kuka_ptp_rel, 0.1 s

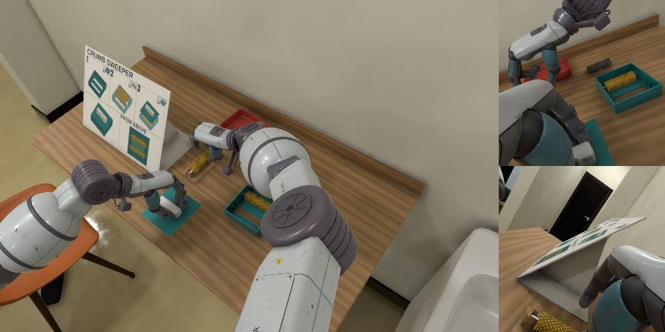R joints 94 3 -125 46 16 29 78, 853 202 85, 12 39 -91, 28 87 41, 22, tips 22 28 153, 23 87 155, 9 54 93. L joints 30 40 -23 109 50 -66 18, 639 198 84, -7 -25 -97, -95 31 -1, 19, tips 21 -37 153, 30 -76 154, 6 -77 155. Torso joints 547. Camera 238 -253 972, 54 27 -80, 34 -94 -8

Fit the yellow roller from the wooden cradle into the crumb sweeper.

R: PTP_REL {A1 -0.97, A2 -0.62, A3 0.14, A4 -1.48, A5 -0.14, A6 0.47, A7 -0.26}
L: GRIP(3.4)
